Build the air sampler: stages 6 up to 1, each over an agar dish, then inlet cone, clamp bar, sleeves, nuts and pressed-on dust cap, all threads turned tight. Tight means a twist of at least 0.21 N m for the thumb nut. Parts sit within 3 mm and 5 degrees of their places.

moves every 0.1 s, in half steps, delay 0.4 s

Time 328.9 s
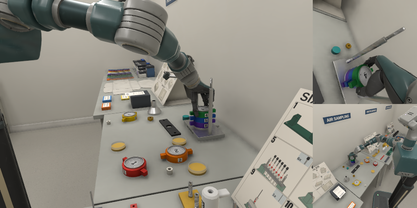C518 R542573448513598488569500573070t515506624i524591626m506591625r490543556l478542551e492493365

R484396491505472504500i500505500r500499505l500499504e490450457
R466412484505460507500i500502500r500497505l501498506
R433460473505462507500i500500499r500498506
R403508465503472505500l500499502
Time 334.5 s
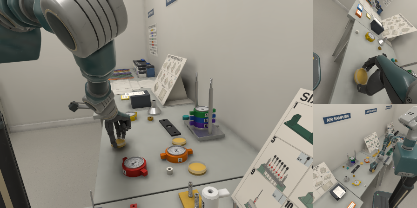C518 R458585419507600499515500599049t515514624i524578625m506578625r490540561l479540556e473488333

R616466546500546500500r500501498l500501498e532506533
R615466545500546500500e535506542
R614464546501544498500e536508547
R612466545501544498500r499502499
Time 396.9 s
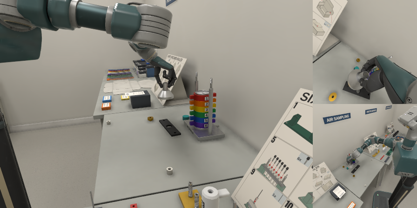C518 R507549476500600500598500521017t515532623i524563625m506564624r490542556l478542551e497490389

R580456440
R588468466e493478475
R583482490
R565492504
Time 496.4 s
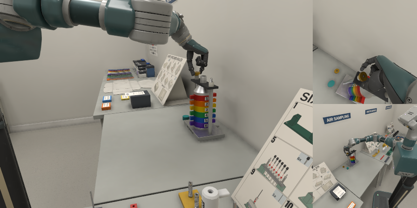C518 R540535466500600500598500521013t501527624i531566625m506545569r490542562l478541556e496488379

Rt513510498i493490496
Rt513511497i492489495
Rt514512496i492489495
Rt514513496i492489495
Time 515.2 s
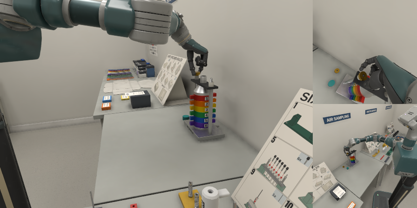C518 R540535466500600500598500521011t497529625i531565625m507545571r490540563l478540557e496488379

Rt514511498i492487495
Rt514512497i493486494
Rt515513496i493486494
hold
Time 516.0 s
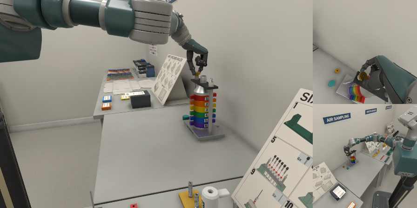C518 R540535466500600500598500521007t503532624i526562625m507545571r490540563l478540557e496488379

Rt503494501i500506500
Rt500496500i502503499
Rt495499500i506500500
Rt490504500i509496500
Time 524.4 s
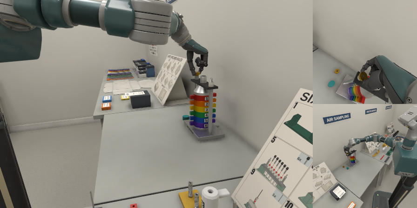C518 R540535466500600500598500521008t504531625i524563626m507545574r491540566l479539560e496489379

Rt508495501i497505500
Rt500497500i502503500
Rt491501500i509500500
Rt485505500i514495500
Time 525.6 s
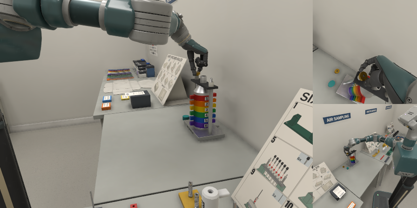C518 R540535466500600500598500520006t497532625i531562625m507545575r491540566l479539560e496489379

Rt516513497i493486494
Rt517514495i493486493
Rt516516495
Rt516517495i495484494
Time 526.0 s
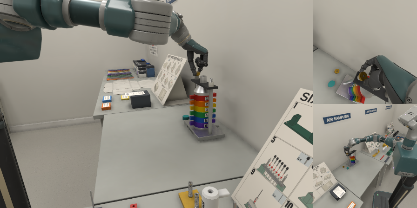C518 R540535466500600500598500520005t501533625i528561626m507545575r491540566l479539560e496489379

Rt516518495i496484495
hold
Rt510512497i498488496
Rt509501500i499498499
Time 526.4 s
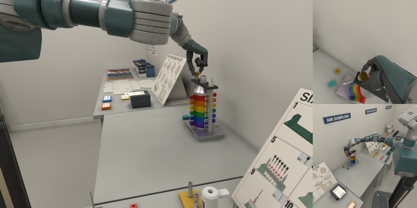C518 R540535467500600500598500521009t504530624i522563625m507545575r491540566l479539560e496489379

Rt506494500i499506500
hold
Rt504496500
hold
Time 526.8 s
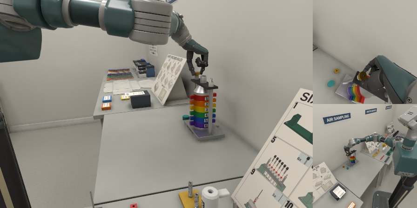C518 R540535465500600500598500520010t509530624i516565625m507545575r491540566l479539560e496489378

hold
hold
Rm500499500
Rt501500500r499501500
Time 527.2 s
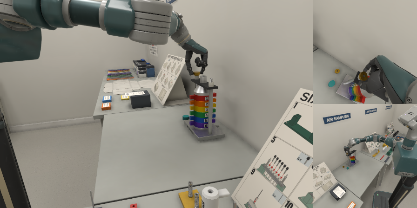C518 R539535466500600500598500521018t514524624i515570625m507545575r491540566l479539560e496489379

hold
Rt501495500i500504500
Rt500491500i500509500
Rt500491500
R497498500m499500499
R497488500
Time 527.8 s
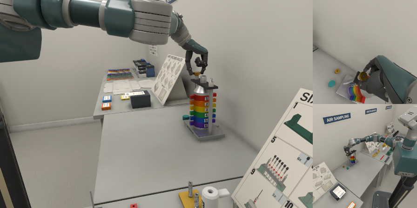C518 R540535466500600500598500520019t515523624i515571625m507544575r490540566l479539560e496489379

R497470500
R494478522500496500500
R493510560500488500500
R492548588500484500500
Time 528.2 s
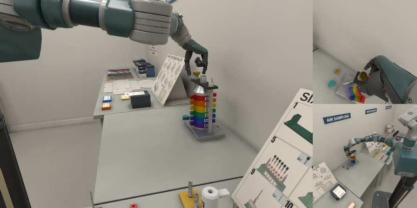C518 R540535466500600500598500520032t515515624i515579625m507544575r490540566l479539560e496489379

R493570593498486499500
R498586575498494499500e490536571
R504600554500506500500e486538565
R512610529501516498500e481544555
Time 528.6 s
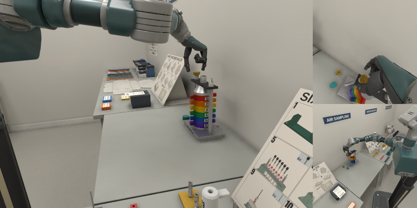C518 R539533472500600500597500524033t515514624i515580625m506544574r490540566l479539560e497488384

R517614507501526498500e476550548
R518608495501528498500e476548545
R515592492501526498500
R512568492501520498500
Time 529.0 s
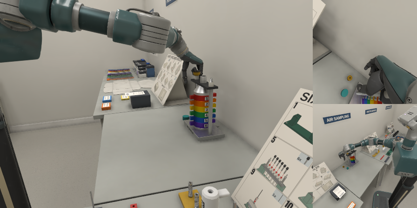C518 R539551488500600499596501528033t515514624i515580625m506544574r490540566l479539560e495496400

R507546495498514499500
R503526497498508499500
hold
R498500499501502498500
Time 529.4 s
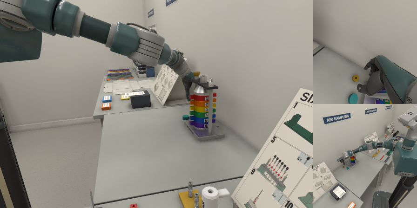C518 R543574489500600500599500510033t515514624i515580625m506544574r490540566l479539560e490505409

hold
hold
R500516500t500505500i500495500
R503534500t500507500r500500499l500500499
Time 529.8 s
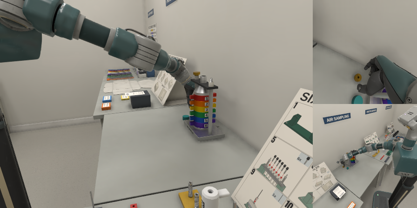C518 R545581488500600499600500504033t515514624i515580625m506544574r490540566l479539560e488509413

R501544498t500504500i500498500r500500499
R498542499t500504500i500496500
R496532499t500499500i500499500r500500501
R497520500r500500501
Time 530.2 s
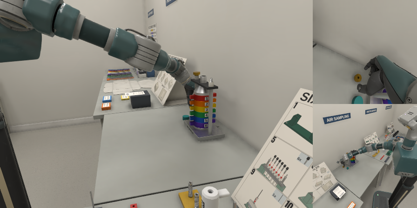C518 R545582488500600500600500503032t515515624i515579625m506544574r490540566l479539560e487509413

R497510500t500499500
hold
hold
R496500499t500505500i500494500
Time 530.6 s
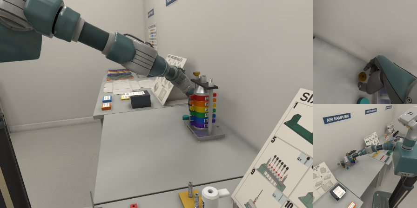C518 R546591488500600500600500503024t515520625i515575626m506544574r490540566l479539559e484513417

R496498499t500511500i500489500
Rt500505499i500495499r500500499
Rt501511498i502488498m500500498r500500497l500500498
Rt501516495i502484495m500500497
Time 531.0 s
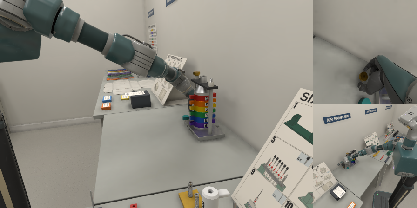C518 R546591488500600500600500503025t515519624i515575625m506544574r490540566l479539559e483513418

Ri502484496m500500497r500500497l501500497
Rt502516496m500500497r500500497
R498494499t502515496i502485496m500500497l501501498
R498478499m500500497r500500497l500500498
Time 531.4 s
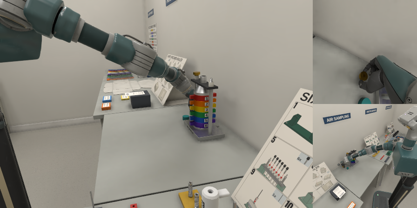C518 R546591488500600500600500503015t515526624i515568625m506544574r490540565l479539559e484513417

R497456500m500500497r500500497l500500498
R495424503500498500500e524466479
R495398506500496500500m500500497r500501497l500501498e531454474
R493380508500494500500e531450477
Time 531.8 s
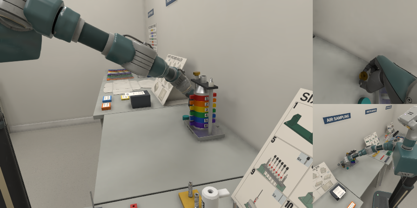C518 R545591488500600500600500503012t515528624i515566625m506544569r490540561l479540555e484513417

R489376509499494502500m500500497l500501498e526448480
R488374511500494500500
R488376511500492500500m500501498r500501499l500501499
R490376505500492500500
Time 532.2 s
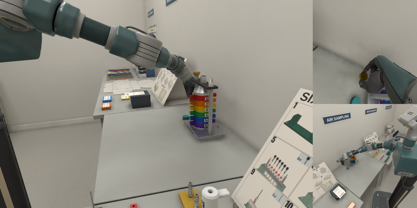C518 R545574489501600500600499505012t515528624i515566625m506544566r490540558l478540553e489507412

R491380492499492502500
R493400457499492502500r499501499e517456451
R498422421500492500500e516462418
R503452394
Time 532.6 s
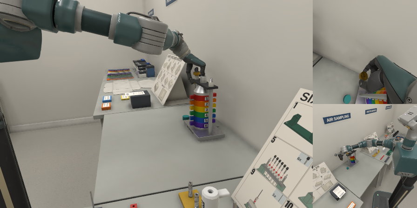C518 R543547491501600500599499510013t515528624i515566625m506544563r490541557l478541551e494496407

R505474382500496500500
R505486379500496500500
R505488379500496500500
R505488382500496500500
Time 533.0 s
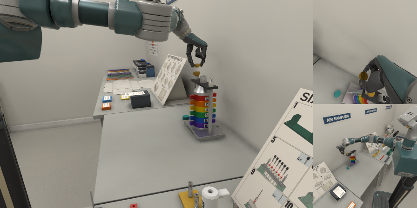C518 R543528479501600500599499515013t515528624i515566625m506545563r490542556l478542551e497487396

R505490385499496502500e468478397
R505496400
R503506420500498500500
R501516450500498500500
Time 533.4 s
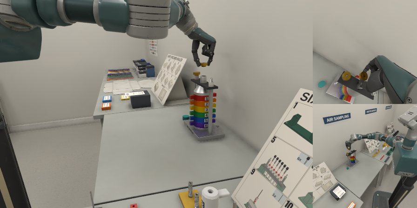C518 R545525453501600500598499518013t515528624i515566625m506545563r490542556l478542551e495485371

R498518475
R498512493
hold
hold
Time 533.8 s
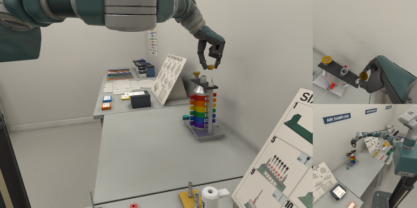C518 R547525433500600500598500520013t515528624i515566625m506545563r490542556l478542551e488482352

R496498499
hold
R497502500
R497504500
R497506500
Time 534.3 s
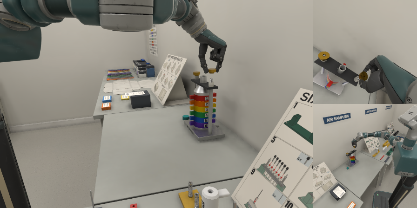C518 R547528431500600500598500520013t515528624i515566625m506545563r490542556l478542551e487482350

R497506500
R497506500
R496506502
R496506502
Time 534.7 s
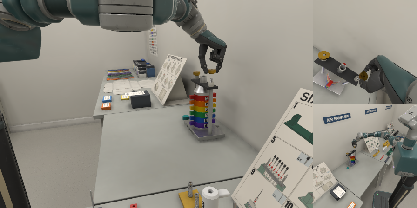C518 R547529431500600500598500520013t515528624i515566625m506545563r490542556l478542551e487482349

R497508500
R496508499
R496508499t503515496r500501500
R497508500
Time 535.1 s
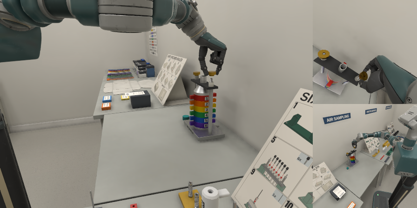C518 R547530431500600500598500520013t515528624i515566625m506545563r490542556l478542551e487482349

R497508500
R496508502
R497506500
R497506500
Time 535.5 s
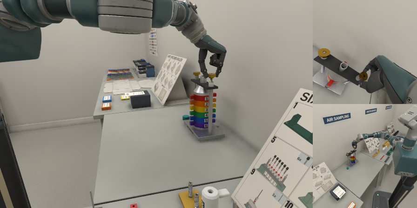C518 R546532431500600500598500520013t515528624i515566625m506545563r490542556l478542551e486483349

R497506500
hold
hold
R497498500
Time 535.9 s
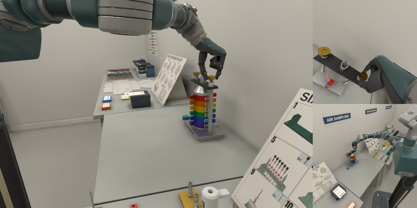C518 R547534431500600500598500520013t516528624i515566625m506545563r490543556l478542551e486483349

hold
hold
hold
hold
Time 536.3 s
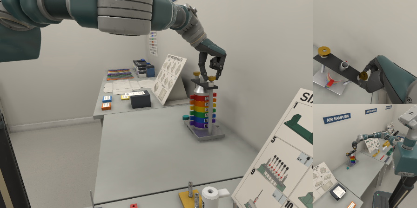C518 R547535431500600500598500520013t516528624i515566625m506545563r490543556l478542551e486484349

hold
Rt500508498i501493498m500500501r500500501l500500501
Rt500496500i500504500m500500502r500499502
Rt498495500i501505500m500500503r500499503l500499502
Rt493497500i507503500m500500503l501499502
Rt487502500i513498500r500500502l501499502
Rt484506500i515494500m500500502
Rt489508500i511492500r500500501l500500501
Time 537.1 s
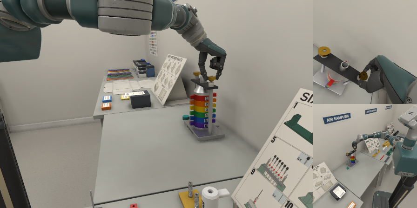C518 R547535431500600500598500520015t516526624i515568625m506545564r490542558l478542552e486484349

Rt498510500i503490499m500500502r500500501l500500501
Rt507514499i495487497r500500501
Rt511515498i491485496r500500501
Rt513510499i493489497r500500501l501500501
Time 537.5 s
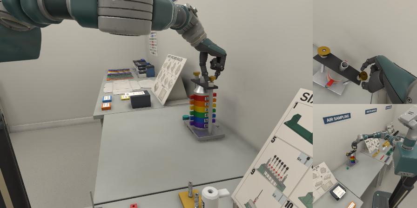C518 R547535431500600500598500520014t502527624i530567625m506545567r490542560l478541554e486484349

Ri493489496
Rt514510498
Rt514511497i493489495m500500501
Rt514513496i493488495
